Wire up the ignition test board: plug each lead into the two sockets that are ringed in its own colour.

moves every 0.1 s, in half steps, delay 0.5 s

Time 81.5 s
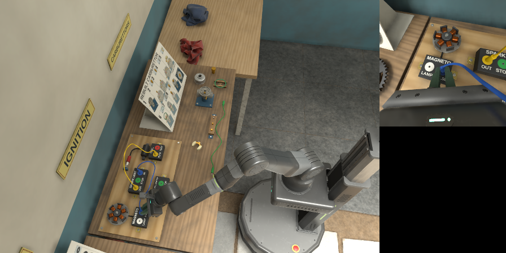C558 R432847348439579490483500598010e545755362

hold
hold
hold
R502504498
hold
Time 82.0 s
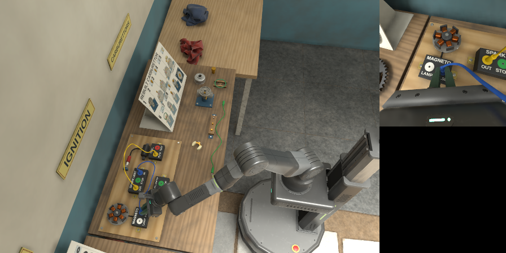C558 R432846348439579490483499599023e545755362

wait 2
R506496498
R514488499498502500500
R526476502494504502500
R536466504490506501500
R545462509484510501500
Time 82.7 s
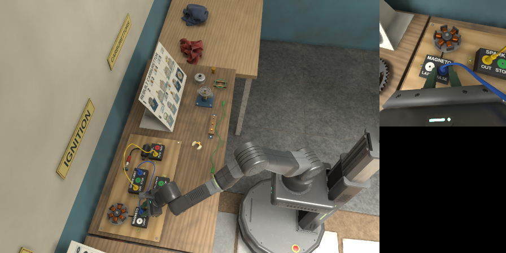C558 R432846348439579490483500598028e545755362

R551462511478514503500
R553470516472516502500
R553478520470516502500
R551484521468518500500
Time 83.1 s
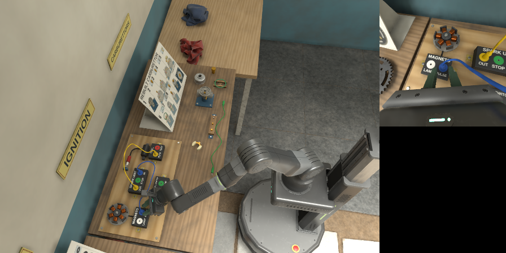C558 R437841349439578488485504599028e550749364

R549486523466518498500
R548490527466516496500
R548492527466516494500
R546492529466516492500
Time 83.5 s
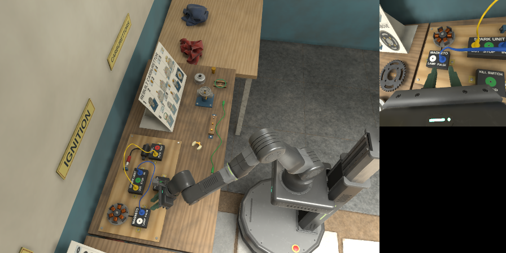C558 R447834353435574480496523597028e560739369

R544492529467514490500
R544494531467514488500
R544496531467514486500
R546498531467512486500
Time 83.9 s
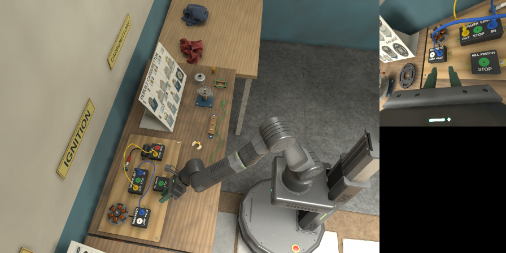C558 R458832360434568470509547588028e567732377

R544498531467512486500
R544500533467512482500
R544500533469512480500
R542502535471512480500
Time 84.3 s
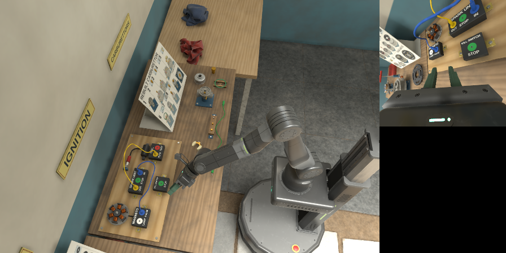C558 R467830367435565460522566572028e573728385

R542504535471510478500
R542504535471510478500
R542506533472510476500
R544508533474510474500
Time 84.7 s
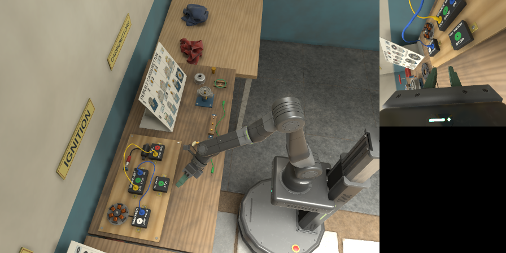C558 R477829375439562450537578551028e577726392

R542508535474510474500
R540508535476510474500
R540510535476510472500
R542510535478510470500
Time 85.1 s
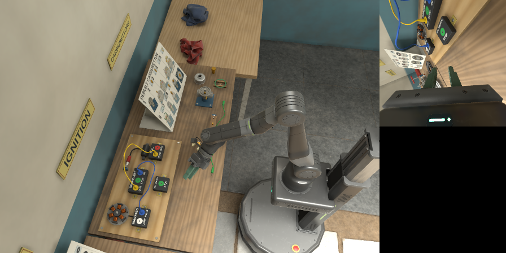C558 R487830384445559441555579528028e579725397

R542510535480510469500
R540512533480510469500
R540514533482508469500
R540516535484508469500
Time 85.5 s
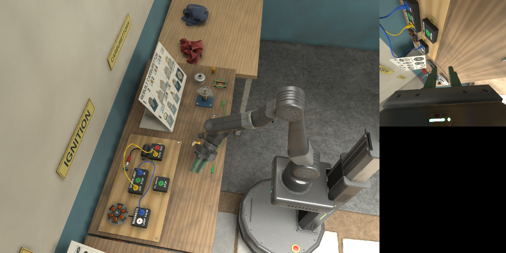C558 R494831391451558435570571511028e580726403

R538518533484510467500
R538522531486510465500
R536526528488510465500
R534530526488510465500
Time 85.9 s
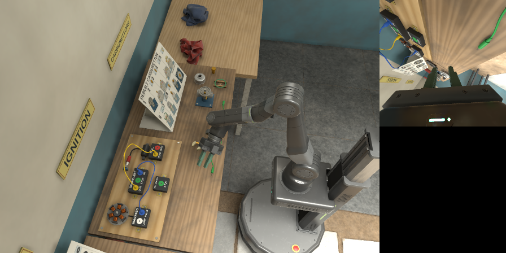C558 R503833399460558429584553496028e579726408

R531534520490510467500
R525536512492510469500
R520534505496508474500
R512526501497504480500
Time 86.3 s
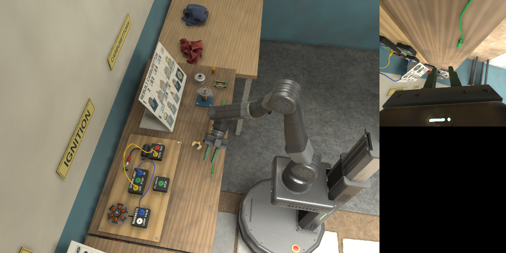C558 R512838408471559425595526483028e577729413

R506518496499502488500
R502510496498502494500
R500504496
hold
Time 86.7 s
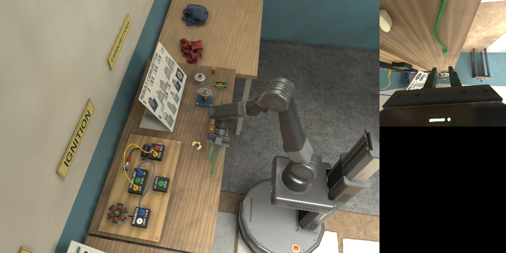C558 R517845411478560423597506476028e572732417

hold
hold
R499508492
R497514486502498500500
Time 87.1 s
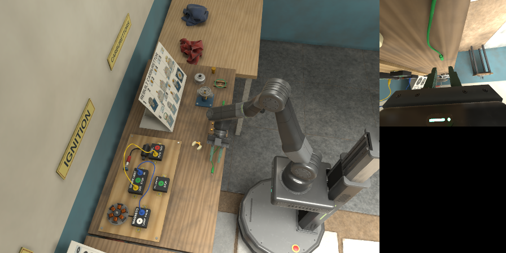C558 R518847410480560423597500475028e570733418

R495524480
R494530474502498502500
R492536473500498502500
R494536476500498500500
R495530482
R499522488
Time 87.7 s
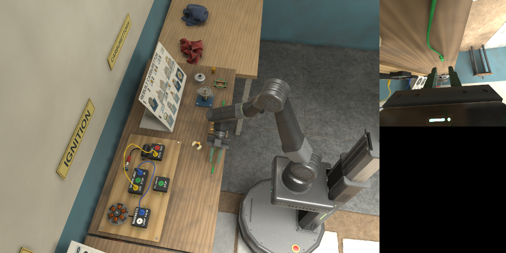C558 R517849409481561423597500476028e568734418

R500516494
R500510496
R500508496
hold
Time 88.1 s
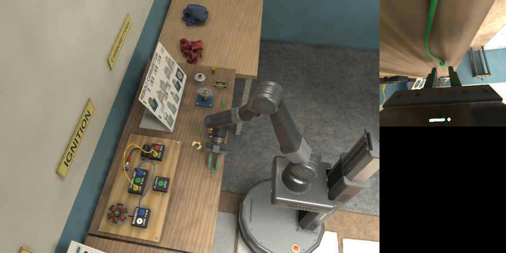C558 R515856404482561423597500477028e563738418

hold
R500508496502500500471
hold
hold
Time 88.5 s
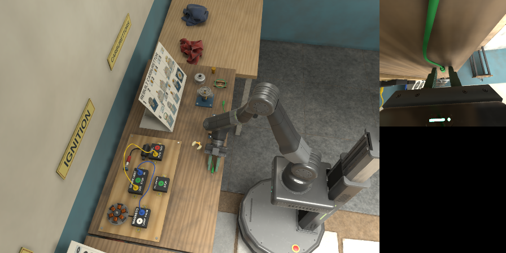C558 R515858403482561423597500477028e561739418

hold
hold
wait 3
R497500492
R495488486
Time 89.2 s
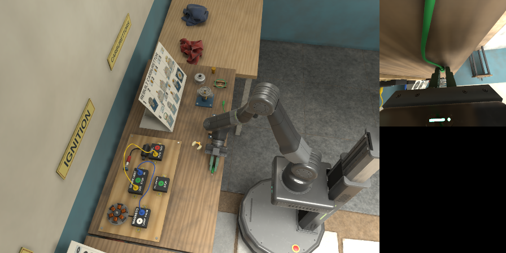C558 R516858403482561423597500477011e561739418

R498468472
R499452460
R496442442
R493438425
R492442413500498504500
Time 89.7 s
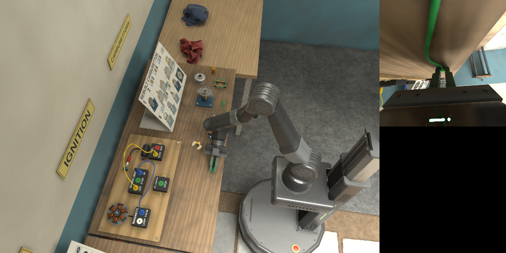C558 R515857402482561423597500477011e562738417

R490450407501498508500
R488460409503498514500
R490466413503496520500
R489472419506496528500
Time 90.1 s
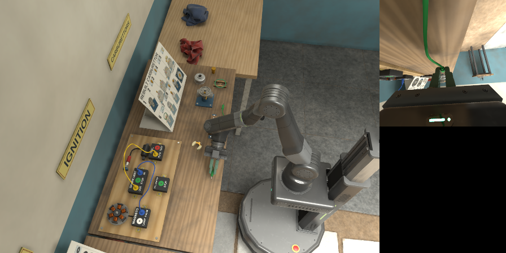C558 R514845390482562423597500477011e571730407

R487476425510496535500
R487480427512494537500
R487482429514494535500
R485486429516494533500
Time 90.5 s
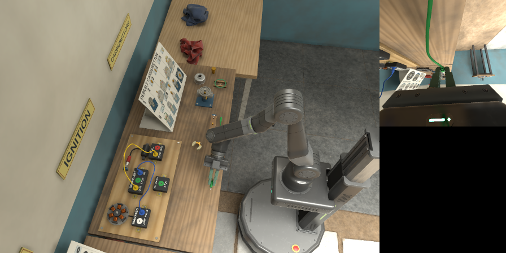C558 R512835371477561424597511479011e580725397

R481486427518494533500
R475488426520496533500
R469488426522496532500
R462490435524494530500
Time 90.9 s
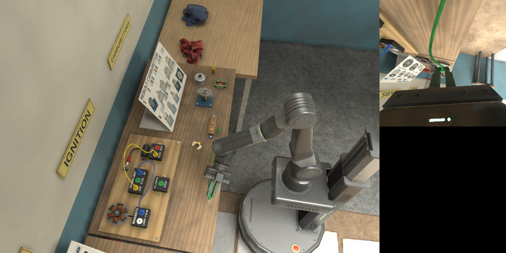C558 R509830356464560428592537485011e588722390

R457494447526494528500
R452498467528494524500
R447500486531494522500
R441502506533494520500
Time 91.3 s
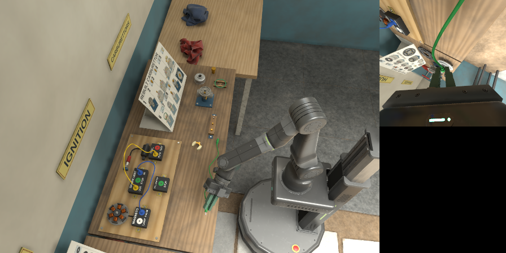C558 R504827340452559435580560496011e591721384

R439504520535494518500
R442504532535492516500
R447506541535492512500
R454508551538492509500
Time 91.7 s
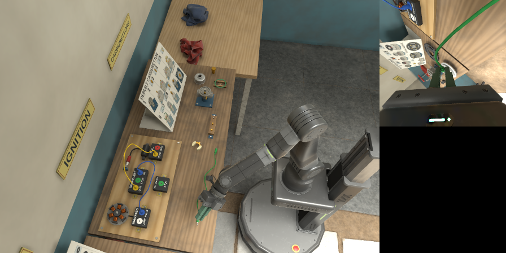C558 R493826333444562445567573514011e588723377

R462510556538492507500
R468510562538490505500
R467512568538488503500
R465514568538488499500
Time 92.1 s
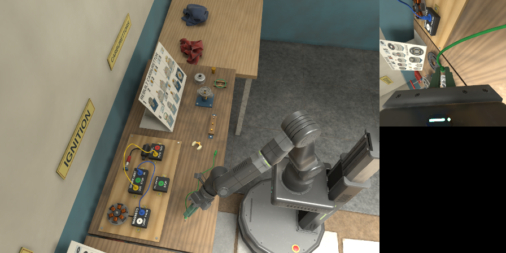C558 R481827340439567457557574536010e583725374

R462512566538488497500
R458512563536486494500
R454512563536484494500
R448514559534482494500
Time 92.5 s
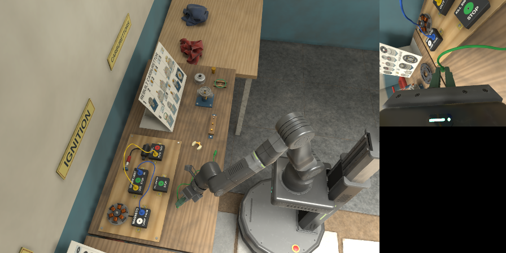C558 R473829353440575472550563560010e578727375

R442514554532480494500
R435514548532480496500
R429512541532480500500
R423510535532480504500
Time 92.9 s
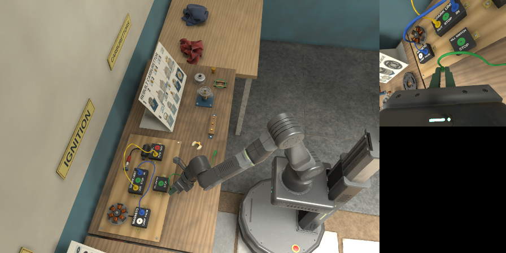C558 R463832368445582487544542579010e570731376

R422510529532482508500
R424510523527484510500
R427510517521488511500
R437508514513492511500
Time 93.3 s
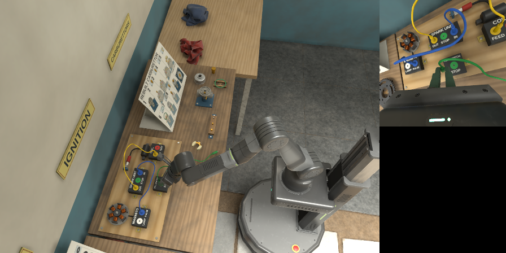C558 R449834379448586499532520593011e558739377

R449506509508496507500
R468502504
R482502501
R492502497
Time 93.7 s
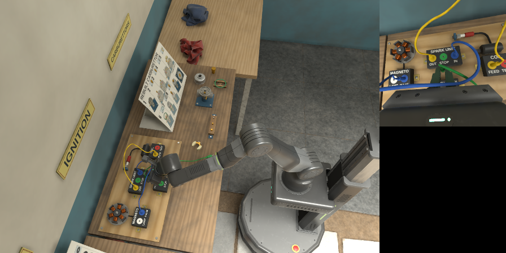C558 R432836385443581509519502598011e547748376

hold
R502502496
hold
hold
